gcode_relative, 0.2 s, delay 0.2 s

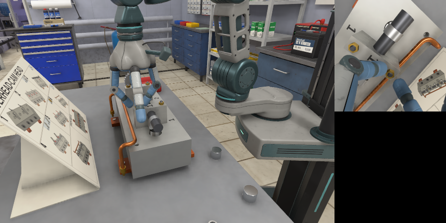R 512 238 180, 0 0 -100, 96 29 0, 20, tips 0 -20 157, 124 0 138, 0 19 157, -124 0 138. Base. Camera 386 738 413, 8 -88 -47, -100 -8 -3

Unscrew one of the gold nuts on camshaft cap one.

G91 G1 X0.3 Y-0.4 Z-0.3 A0.0 B0.1 C-25.3 S20.1
